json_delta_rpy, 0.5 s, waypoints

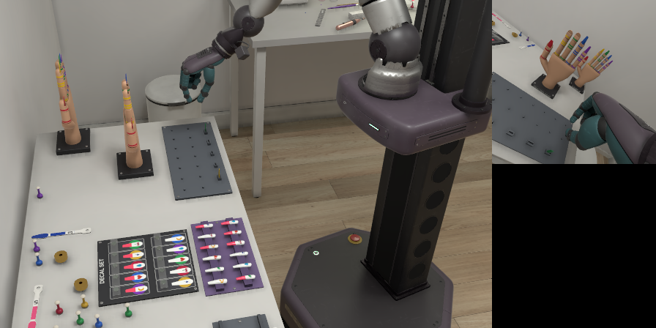R 446 -274 884, 12 -4 -99, 95 -27 13, 4, tips 15 33 124, 16 61 125, 6 44 74, -10 40 66, -22 39 59. Base. Camera 922 966 1629, -37 -72 -58, -90 44 1

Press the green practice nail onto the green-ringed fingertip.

{"arm": {"position": {"x": -29.9, "y": -7.1, "z": -62.5}, "rotation": {"roll": 0.0, "pitch": 0.1, "yaw": 1.9}, "thumb": {"thumb_x": 0.0, "thumb_y": 0.1, "thumb_z": 0.0}, "index": {"index_x": -0.1, "index_y": -0.1, "index_z": 0.0}, "middle": {"middle_x": 0.0, "middle_y": -0.4, "middle_z": -0.3}, "ring": {"ring_x": 0.0, "ring_y": 0.0, "ring_z": 0.2}, "little": {"little_x": 0.9, "little_y": -0.3, "little_z": 0.2}}, "base": {"forward": -0.2, "left": 0.2, "turn_left": 0.0}}
